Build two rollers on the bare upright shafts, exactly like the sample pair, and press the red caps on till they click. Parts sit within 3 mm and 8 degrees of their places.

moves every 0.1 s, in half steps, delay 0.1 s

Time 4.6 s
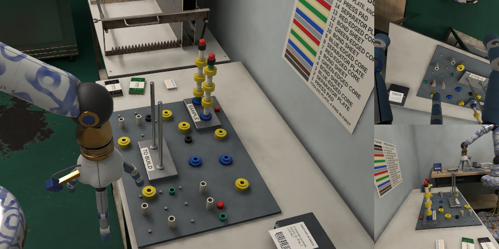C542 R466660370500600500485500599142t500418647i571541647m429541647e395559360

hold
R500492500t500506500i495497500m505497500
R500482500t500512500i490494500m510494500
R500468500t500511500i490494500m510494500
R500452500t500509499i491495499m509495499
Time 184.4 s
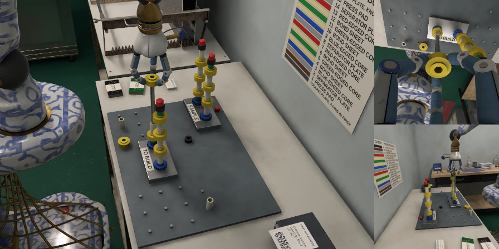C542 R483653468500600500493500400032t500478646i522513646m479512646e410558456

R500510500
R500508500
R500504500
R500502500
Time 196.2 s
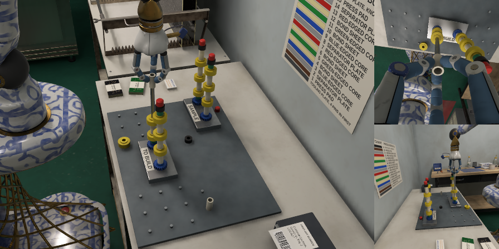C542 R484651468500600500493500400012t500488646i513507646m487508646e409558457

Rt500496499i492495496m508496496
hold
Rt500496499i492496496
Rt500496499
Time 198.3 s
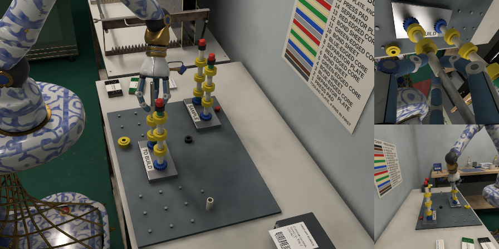C542 R484680468496586448495448415019t500477646i513507646m486508646e436571469

hold
hold
R499502503i496498498m504498498
Ri499500500m501500500
R501502502t500499500i501500500m499501500
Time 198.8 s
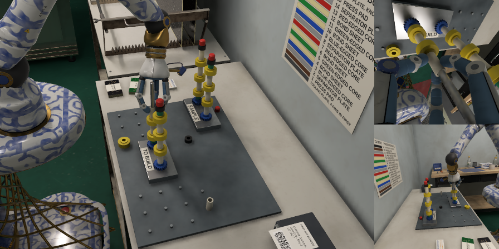C542 R484680469497586449495448414021t500477646i514507646m486508646e436571469

R501500502t500498500i501501500m498501500
R502496504t500497500i501501499
R501488506t500496500i502501499m498501499
R501480513t500491500i511507500m489506500
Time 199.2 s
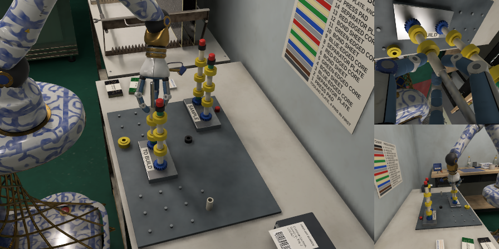C542 R484679469497586449495448414026t500474646i516508646m484509646e436570469

R499472518502496499500t500487501i516509501m484509501
R494466531506488499500t500486501i516510501m484509501
R486462545511480500500t500492500
R478472551515474500500t500498500
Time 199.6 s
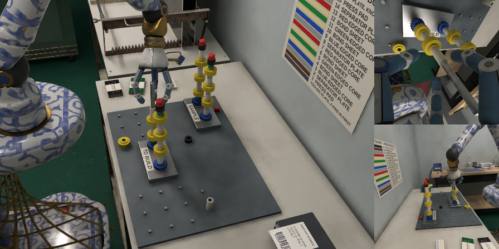C542 R483673476501588452502452412061t500459647i532518647m467519647e430567469

R469490550516470502500t500501500
R463510540517470504500
R460524528518470506500
R462532514518468506500
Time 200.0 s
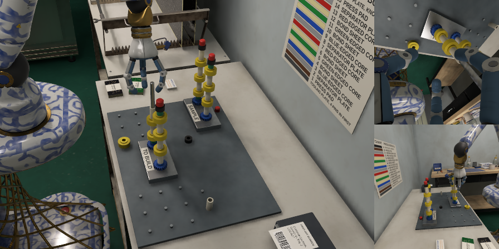C542 R475674485509593465523464410063t500460647i534520647m466520647e422563467

R467538503518468506500
R471540493518470506500
R473540488516470506500
R475540482515470509500
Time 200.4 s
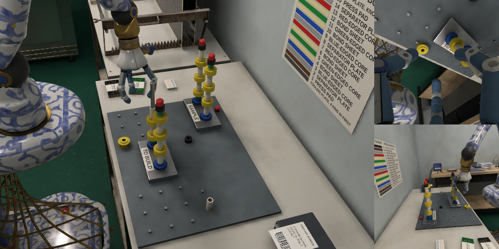C542 R468683485512597479546476415063t500460647i534520647m466520647e419561465

R478542479515470509500
R481544476513468510500
R481546476513468510500e529510470
R478548474512468512500
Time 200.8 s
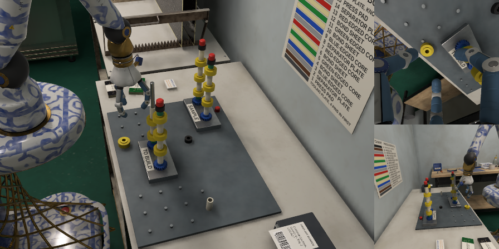C542 R464693481508599491566488426063t500460647i534520647m466520647e423563460

R479552472512468512500
R482560473509470511500
R485566474508470509500
R488562483504478505500
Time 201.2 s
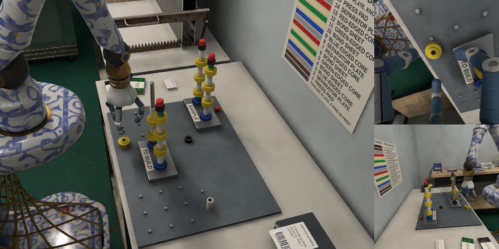C542 R460706475501600500583499444063t500460647i534520647m465520647e434569454

R493550490501488502500
R497526497
hold
hold
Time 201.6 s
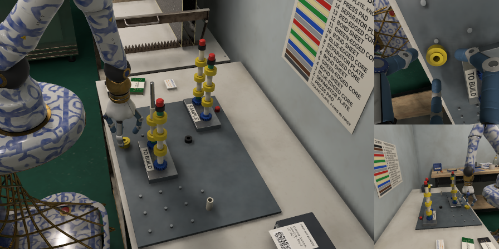C542 R459712474500600500586501448063t500460647i534520647m465520647e440572456

R500500500
hold
Rt500503500i498499500m503499500
R499508503t500505500i496497500m504498500
